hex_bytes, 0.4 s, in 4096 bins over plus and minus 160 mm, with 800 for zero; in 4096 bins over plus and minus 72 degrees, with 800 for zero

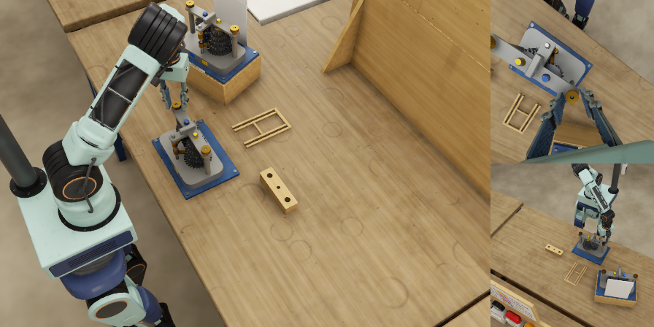R -207 1128 1032, 0 100 0, -98 0 18, 37. Base. Camera 1301, 0 81 58, 100 0 0

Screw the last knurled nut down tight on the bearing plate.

7FD8037FB80480D7F7FF2800800800
